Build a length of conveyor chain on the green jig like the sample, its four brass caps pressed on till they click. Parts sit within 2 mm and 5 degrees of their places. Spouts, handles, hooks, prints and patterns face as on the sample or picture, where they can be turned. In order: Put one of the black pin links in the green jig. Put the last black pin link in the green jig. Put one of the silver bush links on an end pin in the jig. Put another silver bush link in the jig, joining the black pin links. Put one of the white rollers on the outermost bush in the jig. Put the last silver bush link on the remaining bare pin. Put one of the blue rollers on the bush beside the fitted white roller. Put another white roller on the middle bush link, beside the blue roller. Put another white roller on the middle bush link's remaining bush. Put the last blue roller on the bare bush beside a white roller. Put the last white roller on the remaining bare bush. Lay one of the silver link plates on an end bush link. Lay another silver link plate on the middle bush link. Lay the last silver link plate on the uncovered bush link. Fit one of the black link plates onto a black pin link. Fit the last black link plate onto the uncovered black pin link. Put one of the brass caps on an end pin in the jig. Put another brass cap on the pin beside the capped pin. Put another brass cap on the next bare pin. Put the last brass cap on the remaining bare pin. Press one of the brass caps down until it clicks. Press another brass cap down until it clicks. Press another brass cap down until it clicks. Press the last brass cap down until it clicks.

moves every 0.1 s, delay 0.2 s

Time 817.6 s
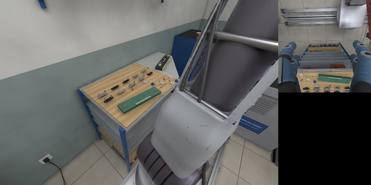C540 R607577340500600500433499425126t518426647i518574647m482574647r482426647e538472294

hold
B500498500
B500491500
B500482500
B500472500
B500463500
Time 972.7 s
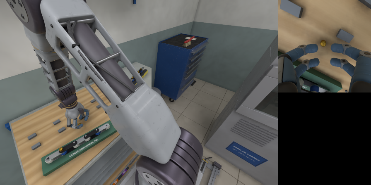C540 R411641351500600500526500597025t518479631i518521630m482520630r482480631e453500321

hold
R501508499
R501515498t500502500i500499500m500498500r500502500
R501516498t500506500i500495500m500495500r500505500
R500511499r500505500
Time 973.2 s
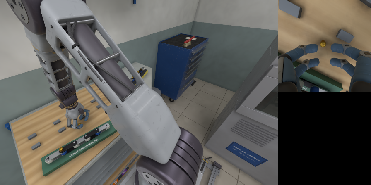C540 R412643351500600500525500597025t518479631i518521630m482520630r482480631e452502322

R500507500i500495500m500495500r500505500
Rt500503500i500495500m500495500r500505500
Ri500495500
Rt500503500
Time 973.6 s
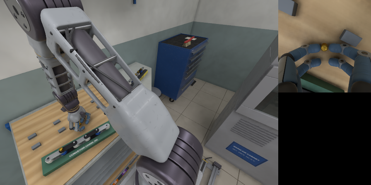C540 R412648351500600500525500597015t518485631i518516630m482516630r482485631e450504323

Rt500500498i500497498m500498498r500503498
Rt500503497i500494496m500494497r500506496
R500499500t500505496i500490494m500491495r500509495
R500493500500499500500i500492495m500493496r500507496
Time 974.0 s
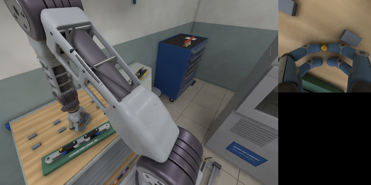C540 R412648351500600500525500597012t518486631i518513630m482511630r482489630e450504323

R500486500500497500500t500507497i500490496m500494498r500506498
R500478499500491500500
R501472497500486500500i500491496
R503468492500482500500t500505498i500492497m500497499r500503499
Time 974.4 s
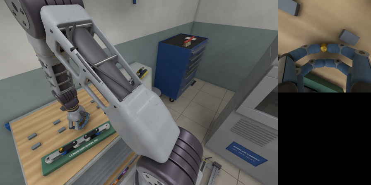C540 R412644351500600500522500598010t518486630i518512630m482506628r482494627e453500321

R504469488500480500500t500504498i500494497m500499499r500501499
R506472481500480500500t500503499i500495498m500501500r500500501
R509478476500480500500t500502499i500496499m500501501r500499501
R510485471500480500500i500497499m500502501r500498501
